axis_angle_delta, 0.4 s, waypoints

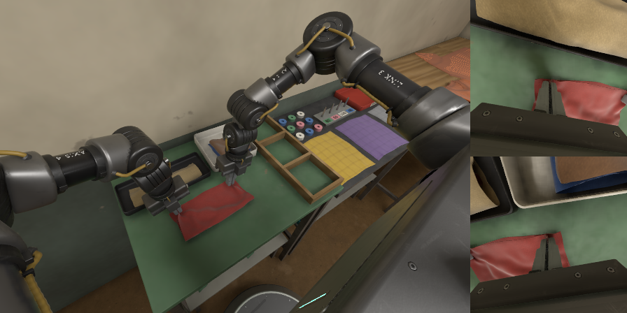R 498 -91 19, 0 14 -99, -4 -99 -14, 2. L 505 106 22, 0 -14 -99, -2 -99 14, 2. Base. Camera 161 175 615, 52 -43 -74, -60 -80 5

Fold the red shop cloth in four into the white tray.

right position: 0.0 0.0 0.1; rotation: 0.44 -0.05 -0.90 0.1; gripper: 1.7
left position: -0.1 0.2 -0.2; rotation: 1.00 0.02 0.03 0.6; gripper: 0.8
base: -0.1 0.0 0.0
